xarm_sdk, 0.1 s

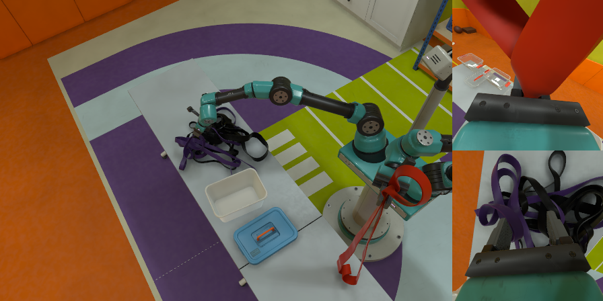R 696 -756 174, 20 -39 -90, -89 -45 0, 65. L 561 226 761, 90 44 -4, 44 -90 0, 11. Camera 1119 397 1805, -24 -49 -84, -82 57 -10
right.set_servo_cartesian([696.3, -756.3, 173.8, -179.7, -25.6, -63.6])
right.set_gripper_position(586)
left.set_servo_cartesian([561.4, 225.9, 761.1, -175.6, -87.8, 21.9])
left.set_gripper_position(103)

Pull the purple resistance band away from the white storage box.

right.set_servo_cartesian([691.5, -746.7, 204.6, -179.8, -27.2, -63.1])
left.set_servo_cartesian([561.3, 225.7, 761.7, -174.0, -87.8, 20.3])
left.set_gripper_position(61)
